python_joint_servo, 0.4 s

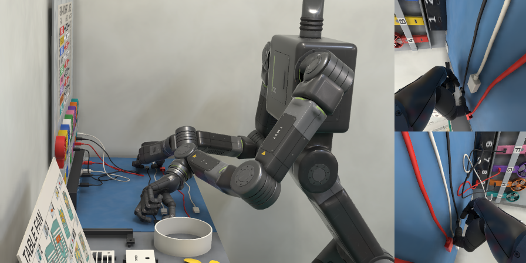R joints -1 14 -17 108 -39 -73 1, 423 -328 6, 6 -76 -64, 100 8 0, 11, tips 17 28 107, 17 66 108, 6 43 74, -10 40 66, -21 39 60. L joints 35 17 -71 94 -18 -112 41, 423 172 6, -4 77 -64, -100 -5 1, 14, tips 17 -26 107, 17 -67 107, 6 -44 74, -10 -41 66, -22 -39 60. Torso joints 340. Base. Camera 546 1599 601, -15 -96 -23, -99 14 6
right.servo_j([-0.010, 0.250, -0.298, 1.879, -0.675, -1.273, 0.019])
right.gripper.move(0.011)
right.move_thumb(0.017, 0.028, 0.107)
right.move_index(0.017, 0.066, 0.108)
right.move_middle(0.006, 0.043, 0.074)
right.move_ring(-0.010, 0.040, 0.066)
right.move_little(-0.021, 0.039, 0.060)
left.servo_j([0.609, 0.302, -1.247, 1.637, -0.322, -1.949, 0.707])
left.gripper.move(0.014)
left.move_thumb(0.017, -0.026, 0.107)
left.move_index(0.017, -0.067, 0.107)
left.move_middle(0.006, -0.044, 0.074)
left.move_ring(-0.010, -0.041, 0.066)
left.move_little(-0.022, -0.039, 0.060)
torso.move(0.340)
base.move(0.000, 0.000, 0.000)

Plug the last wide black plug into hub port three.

right.servo_j([-0.016, 0.248, -0.301, 1.849, -0.685, -1.245, 0.045])
right.move_thumb(0.018, 0.028, 0.107)
left.servo_j([0.599, 0.296, -1.249, 1.607, -0.329, -1.923, 0.723])
left.gripper.move(0.015)
left.move_thumb(0.017, -0.025, 0.106)
left.move_middle(0.006, -0.044, 0.075)
left.move_little(-0.021, -0.039, 0.060)
